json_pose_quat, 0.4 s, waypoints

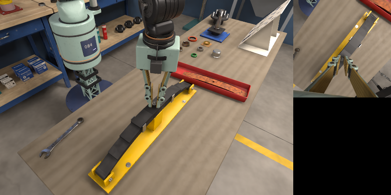R 905 -278 156, 0 0 -100, 85 53 0, 16. Camera 1173 -673 645, -43 56 -71, 78 62 2
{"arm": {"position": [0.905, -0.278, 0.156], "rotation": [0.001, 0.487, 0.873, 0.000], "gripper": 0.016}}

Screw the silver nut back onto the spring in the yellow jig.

{"arm": {"position": [0.905, -0.278, 0.154], "rotation": [0.001, 0.743, 0.669, 0.000], "gripper": 0.000}}
